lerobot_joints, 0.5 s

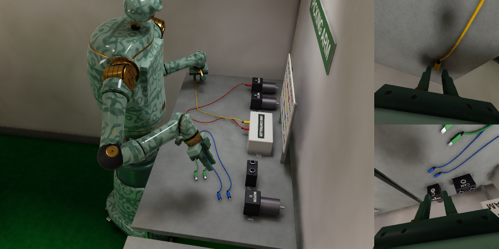R joints 18 67 -31 133 60 -92 89, 420 -333 964, 54 -9 -83, 14 99 -2, 29. L joints -13 14 29 116 37 -125 124, 227 530 833, -10 46 -88, -97 -26 -2, 27. Torso joints 380. Base. Camera 522 -1309 1932, -15 77 -62, 98 19 -1
{"right_j1.pos": 17.6, "right_j2.pos": 67.0, "right_j3.pos": -30.8, "right_j4.pos": 133.4, "right_j5.pos": 60.2, "right_j6.pos": -92.5, "right_j7.pos": 88.9, "right_grip.pos": 26, "left_j1.pos": -13.4, "left_j2.pos": 14.3, "left_j3.pos": 28.9, "left_j4.pos": 116.3, "left_j5.pos": 37.2, "left_j6.pos": -125.1, "left_j7.pos": 123.9, "left_grip.pos": 24, "t1.pos": 379.9, "forward.pos": 0.0, "left.pos": 0.0, "turn_left.pos": 0.0}

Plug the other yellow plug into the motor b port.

{"right_j1.pos": 17.8, "right_j2.pos": 66.8, "right_j3.pos": -31.0, "right_j4.pos": 133.4, "right_j5.pos": 60.2, "right_j6.pos": -92.8, "right_j7.pos": 89.0, "right_grip.pos": 26, "left_j1.pos": -14.6, "left_j2.pos": 16.0, "left_j3.pos": 26.3, "left_j4.pos": 112.2, "left_j5.pos": 35.1, "left_j6.pos": -119.4, "left_j7.pos": 124.8, "left_grip.pos": 24, "t1.pos": 380.1, "forward.pos": -0.1, "left.pos": 0.0, "turn_left.pos": 0.0}
